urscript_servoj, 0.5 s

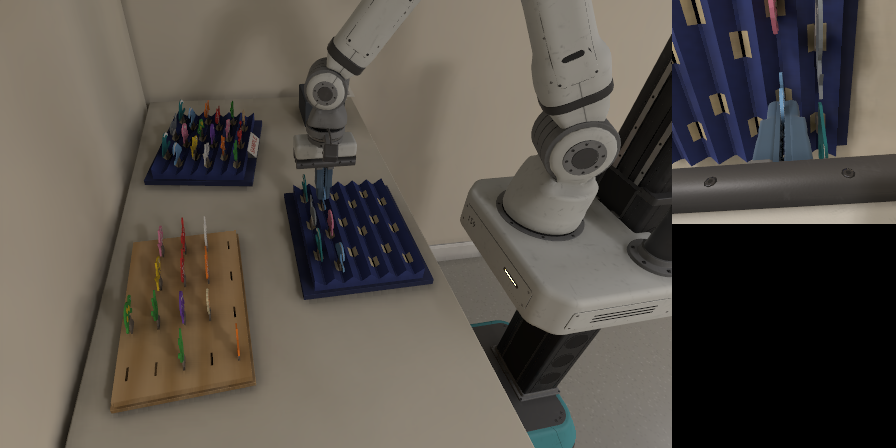R joints 18 24 124 -1 33 -106, 467 -131 68, 0 0 -100, 100 -2 0, 2. Torso joints 503. Base. Camera 621 550 590, -20 -73 -65, -97 22 6
servoj([0.3088, 0.4172, 2.1560, -0.0093, 0.5711, -1.8556])
rq_move(251)
set_torso([0.503])
set_base([0.000, 0.000, 0.0000])

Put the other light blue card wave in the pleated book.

rq_move(219)
set_base([0.000, 0.000, 0.0003])
